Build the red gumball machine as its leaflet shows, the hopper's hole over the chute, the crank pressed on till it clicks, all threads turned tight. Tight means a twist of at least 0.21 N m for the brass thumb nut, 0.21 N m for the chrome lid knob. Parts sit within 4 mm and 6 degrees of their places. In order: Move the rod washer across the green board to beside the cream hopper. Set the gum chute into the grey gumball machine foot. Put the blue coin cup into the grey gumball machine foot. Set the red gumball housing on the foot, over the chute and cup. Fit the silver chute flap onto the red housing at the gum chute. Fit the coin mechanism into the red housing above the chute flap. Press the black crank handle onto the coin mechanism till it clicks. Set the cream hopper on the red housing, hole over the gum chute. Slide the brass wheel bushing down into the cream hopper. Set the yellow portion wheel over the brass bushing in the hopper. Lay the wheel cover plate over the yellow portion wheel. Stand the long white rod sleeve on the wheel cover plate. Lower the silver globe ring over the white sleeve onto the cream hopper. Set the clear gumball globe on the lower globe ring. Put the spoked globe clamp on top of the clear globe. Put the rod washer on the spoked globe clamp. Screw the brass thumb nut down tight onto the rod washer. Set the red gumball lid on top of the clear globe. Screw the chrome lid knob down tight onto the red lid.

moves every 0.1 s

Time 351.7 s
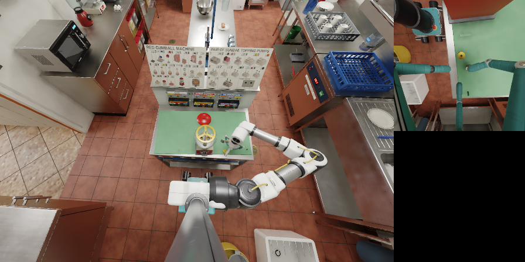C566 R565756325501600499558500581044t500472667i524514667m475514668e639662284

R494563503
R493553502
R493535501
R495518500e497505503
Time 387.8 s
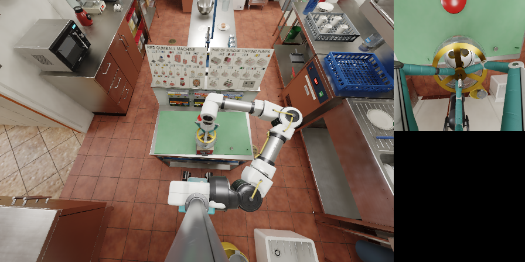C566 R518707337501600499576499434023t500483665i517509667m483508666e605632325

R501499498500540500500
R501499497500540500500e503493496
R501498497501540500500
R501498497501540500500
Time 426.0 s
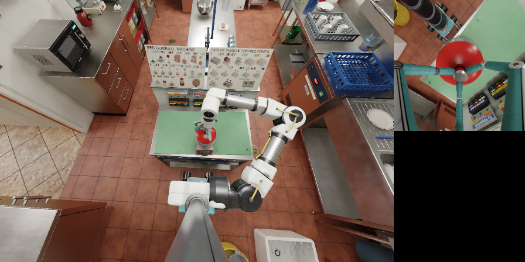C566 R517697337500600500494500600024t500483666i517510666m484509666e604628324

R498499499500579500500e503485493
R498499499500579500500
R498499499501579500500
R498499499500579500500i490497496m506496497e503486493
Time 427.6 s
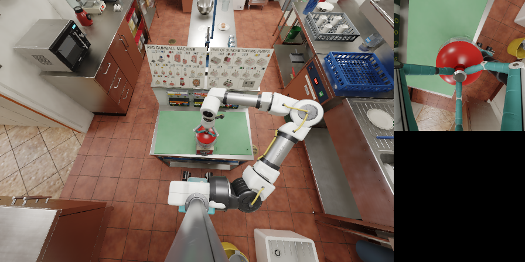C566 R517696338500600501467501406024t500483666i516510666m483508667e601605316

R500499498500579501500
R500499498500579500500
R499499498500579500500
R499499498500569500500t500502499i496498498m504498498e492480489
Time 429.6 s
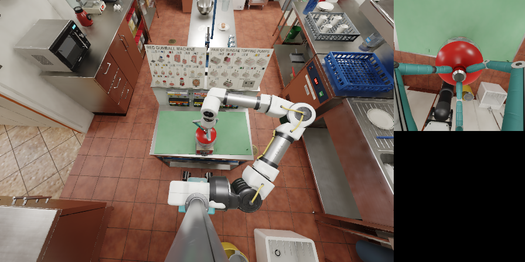C566 R517697337500600500596500473035t500476667i521512668m480512667e603616320

R498499498500420500500e505518504
R499499499500420500500
R499499499500420500500
R499499499500420500500e505517503
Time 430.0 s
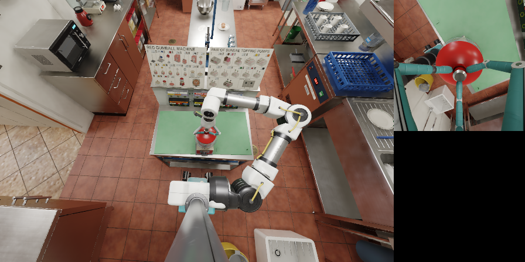C566 R517696337500600500582500558035t500476667i520512668m480512667e604621322

R499499499500420500500
R499499499500420499500
R499499499500420499500e503514503
R499499499500420500500
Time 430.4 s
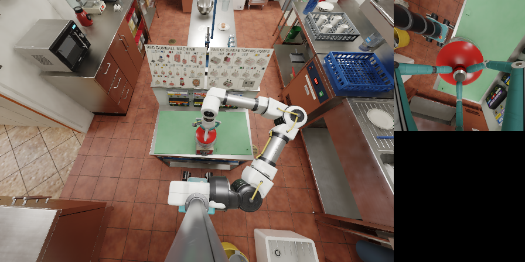C566 R517696337500600500506500600035t500476667i520512668m480512667e604626323

R498499500500420500500
R499500499500420500500t500505500i496497500m504498500e503515502
R499499499500420499500
R499499499500433499500t500505500m504498500
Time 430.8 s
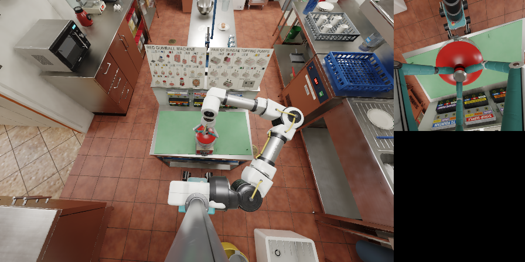C566 R517697337500600500426500567027t500481667i518510668m483510667e604631325

R498499499500457499500t500501499i497498498m502499499
R498499499500479500500t500503497i494496496m505497497
Rt500504497i493496496m506497496
R499499498t500505498i492495497m507497497
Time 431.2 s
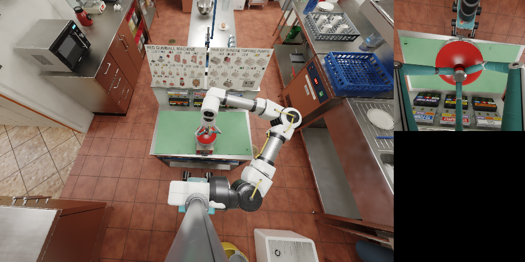C566 R517697337500600500411500545025t500482666i516510667m483508666e604633325

Rm507497497
R499499498500504500500
R499499498500525500500e504494496
R499499498500548500500t500503499i495496497m506498498
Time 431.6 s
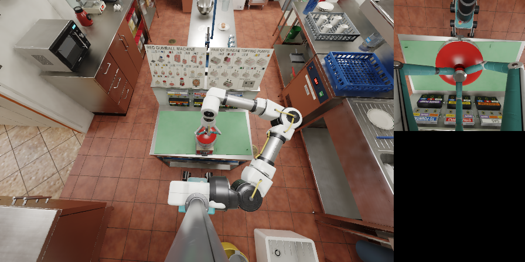C566 R517697337500600500417500556024t500482666i516510667m484509666e604632325

R499499498501567500500t500502499m505498498
R499499498501575500500e504488494
R499499498501578500500t500503499m505497498
R498499498500578500500t500504498i493496496m506496497
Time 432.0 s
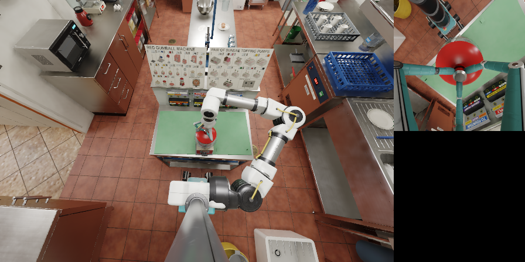C566 R517697337500600500485500599024t500482666i517509667m484509667e604628324

R498499498500578501500i492496496e503488494
R498499498500579501500
R498499499501579500500e503484493
R498499499501579500500
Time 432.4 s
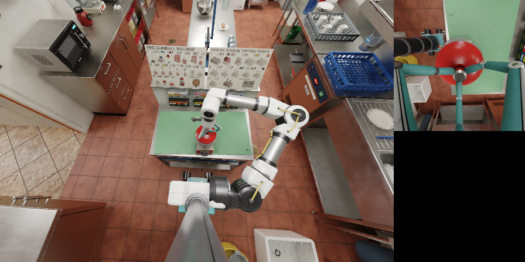C566 R517697337500600500566500575024t500482666i517509667m484509667e604624323

R498499499500579500500
R498499499500579500500e502485493
R498499499500579500500
R498499499501579500500
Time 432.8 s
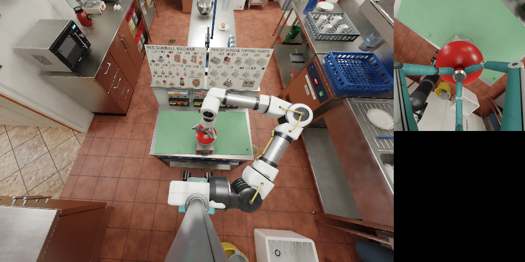C566 R517697337500600500600500497024t500482666i517509667m484508667e603619321

R498499499501579500500e501485493
R499499500501578500500
R499499500500578500500e500483492
R499499499500579501500
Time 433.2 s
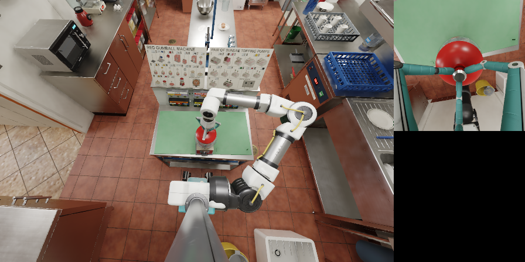C566 R517697337500600500561500421024t500482666i517509667m484508666e603613320

R499499499500579501500e499480490
R500499499500579500500
R500499499500579500500
R500499499500579500500e496480490
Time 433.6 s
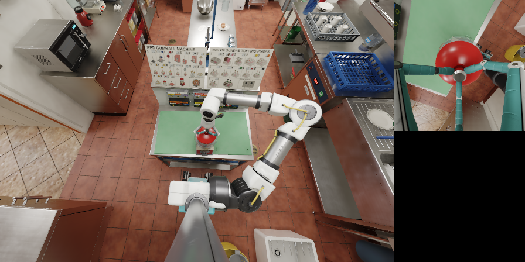C566 R517697337500600500478500402024t500482666i517509667m484508667e601607317

R500499499500579500500
R500499499500578500500
R500499499500578500500e494478488
R500499498501576500500t500503499i494498498m505497498
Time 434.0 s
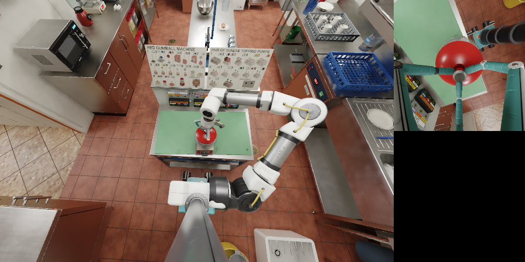C566 R517697338500600500411500455024t500482666i516509667m484509667e599600314

R500499498501560500500t500501499i498499499m502499499
R499499498500537500500t500499500i501500500m499500500
R499499498500497500500t500498500
R499499499500461500500t500498500i502501500m499500500
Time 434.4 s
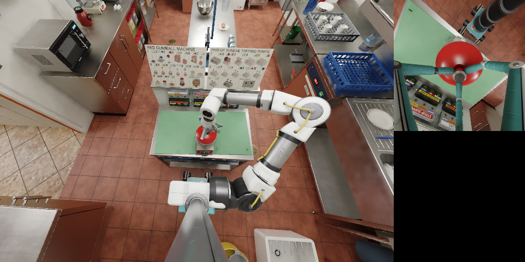C566 R518697338501600500401501486027t500480666i518510668m482509667e597595312

R498499499500435500500t500497500i502501500m498501500
R498499499500424500500t500498500i502501500e512524509
R498499499500421500500i502501500m498502500
R498499499500420500500t500499501
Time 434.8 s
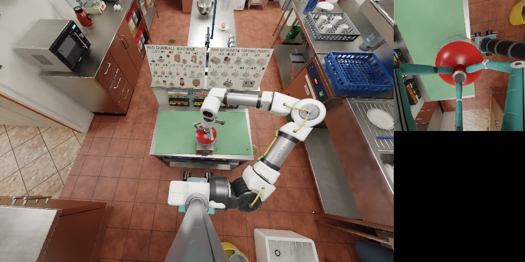C566 R517697338500600500443500418033t500478666i520511668m480511667e600602315

R498499499500420499500e510523509
R498499498500420499500t500499501
R498499499500420500500e508519506
R498499498500420500500t500499500
